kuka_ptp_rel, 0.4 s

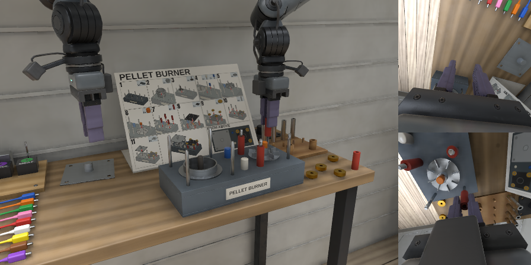R joints 73 38 -117 118 -61 -29 77, 295 -174 138, 0 0 -100, 100 -3 0, 17. L joints 81 62 -122 132 -60 -29 70, 258 279 187, 0 0 -100, 99 12 0, 36. Torso joints 664. Base. Camera -367 312 373, 88 -37 -31, -40 -92 -3

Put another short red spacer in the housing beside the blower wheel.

R: PTP_REL {A1 -3.78, A2 -1.14, A3 -0.97, A4 -5.26, A5 4.45, A6 -1.37, A7 -4.79}
R: GRIP(8.7)
L: PTP_REL {A1 -0.01, A2 -0.05, A3 0.01, A4 -0.03, A5 0.02, A6 0.01, A7 0.01}
